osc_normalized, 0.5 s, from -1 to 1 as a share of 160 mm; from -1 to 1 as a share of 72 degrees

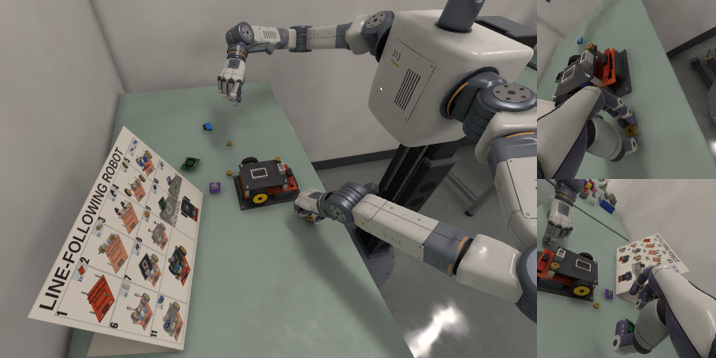R 538 -200 188, 12 31 -94, 35 87 34, 27, tips 17 18 106, 16 76 107, 6 44 74, -10 40 66, -22 39 59. L 389 155 18, 0 0 -100, -26 96 0, 17, tips 15 -30 124, 24 -61 126, 6 -63 125, -10 -40 66, -22 -39 59. Base. Camera 646 549 657, -20 -65 -73, -97 25 4

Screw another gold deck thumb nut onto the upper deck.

[0.000, 0.000, 0.000, 0.000, 0.000, 0.000, 0.43, 0.000, 0.000, 0.000, 0.000, 0.000, 0.000, 0.000, 0.000, 0.000, 0.000, 0.000, 0.000, 0.000, 0.000, 0.000, 0.000, 0.000, 0.000, 0.000, 0.000, 0.000, 1.00, 0.006, -0.049, -0.016, -0.004, 0.026, -0.009, 0.000, 0.022, -0.008, 0.000, -0.006, -0.013, 0.000, 0.000, 0.000, 0.000, 0.000, 0.000]
